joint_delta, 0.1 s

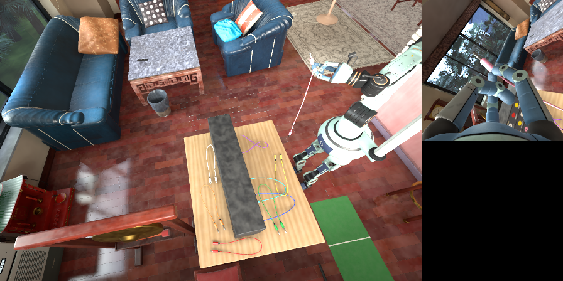R joints -17 -37 130 -98 69 -83, 320 -149 634, 63 -77 5, 0 -6 -100, 12, tips 0 28 99, 6 4 146, -7 4 146. Torso joints 304. Base. Camera 942 456 1254, -6 -51 -86, -96 27 -9

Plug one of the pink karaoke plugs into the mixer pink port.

R535535483499498500505t500500500i483498490m517498490 B500500500
